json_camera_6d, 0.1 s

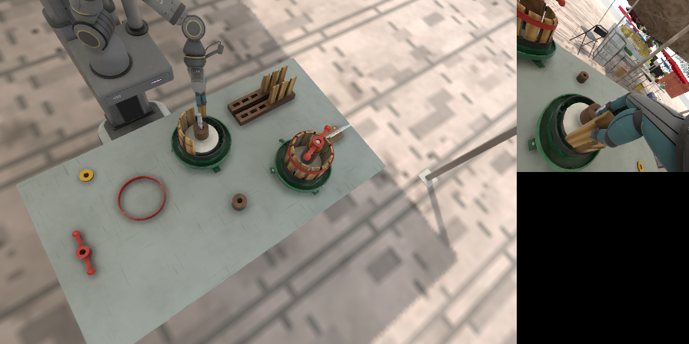R -186 -235 948, -14 39 91, 8 92 -38, 7, tips 13 31 104, 21 50 105, 6 51 105. Base. Camera 1775, 13 -38 -92
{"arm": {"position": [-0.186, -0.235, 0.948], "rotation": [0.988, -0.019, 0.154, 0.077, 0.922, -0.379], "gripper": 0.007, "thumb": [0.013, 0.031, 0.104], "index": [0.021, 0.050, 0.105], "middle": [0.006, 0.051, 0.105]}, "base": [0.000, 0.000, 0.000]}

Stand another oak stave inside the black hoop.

{"arm": {"position": [-0.188, -0.235, 0.951], "rotation": [0.989, -0.017, 0.148, 0.073, 0.921, -0.382], "gripper": 0.000, "thumb": [0.014, 0.046, 0.099], "index": [0.019, 0.043, 0.103], "middle": [0.005, 0.044, 0.102]}, "base": [0.000, 0.000, 0.000]}
